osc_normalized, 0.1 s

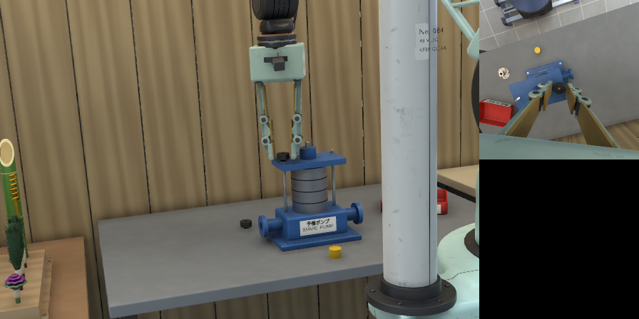R 860 63 227, 0 0 -100, 41 91 0, 39. Camera -583 512 536, 95 -23 -21, -24 -97 -6

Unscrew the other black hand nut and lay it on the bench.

[0.000, 0.000, 0.000, 0.000, 0.000, -0.241, 0.56]
